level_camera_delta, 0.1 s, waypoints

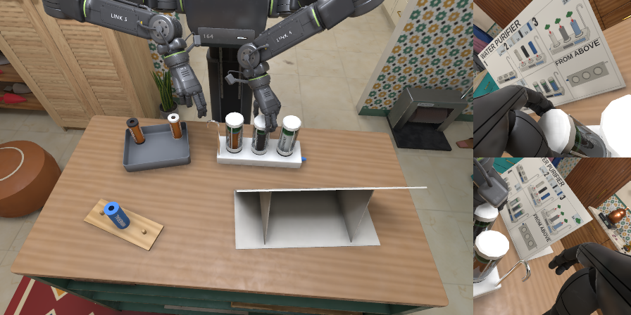R -109 527 574, 0 100 0, 52 0 -86, 70, tips 13 -2 105, 20 80 106, 6 80 106, -8 34 55, -18 33 50. L 90 607 583, 0 100 -1, -52 0 85, 53, tips 13 -7 104, 20 -72 105, 5 -72 105, -8 -34 55, -18 -33 50. Base. Camera 775, 1 80 59, 100 -2 0

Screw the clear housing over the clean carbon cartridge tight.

R499500500500501500501t500499500i500500500m500500500r500500500l500500500 L500500500500511500483t501479497i499510499m500510498r500500498l500500499 B500500500
